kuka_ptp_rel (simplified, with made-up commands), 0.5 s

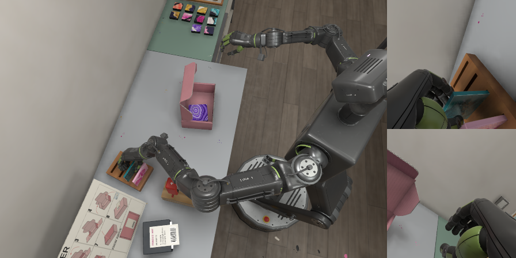R joints 66 52 -63 114 35 -50 48, 580 -147 1077, 47 18 -87, 81 31 50, 23, tips 15 28 125, 21 66 125, 4 66 125, -13 66 121, -27 68 109. L joints 96 55 -120 73 48 -54 43, 592 530 936, -11 53 -84, -98 -20 0, 26, tips 15 -26 124, 21 -67 126, 3 -67 125, -13 -68 122, -27 -70 110. Torso joints 451. Base. Camera 166 612 2025, 27 -33 -90, -78 -62 -1

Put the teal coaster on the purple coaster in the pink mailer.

R: PTP_REL {A1 0.01, A2 -0.04, A3 -0.02, A4 -0.06, A5 0.01, A6 0.02, A7 -0.03}
R: GRIP(22.9)
L: PTP_REL {A1 -0.11, A2 -0.01, A3 0.00, A4 0.03, A5 -0.10, A6 0.02, A7 0.13}
L: GRIP(14.4)
L: SET_thumb({thumb_x -0.1, thumb_y -4.9, thumb_z 0.0})
L: SET_index({index_x -0.4, index_y 7.1, index_z 0.3})
L: SET_middle({middle_x 1.0, middle_y 5.0, middle_z 0.0})
L: SET_ring({ring_x 0.2, ring_y 6.5, ring_z -0.1})
L: SET_little({little_x 0.0, little_y 7.0, little_z 0.0})
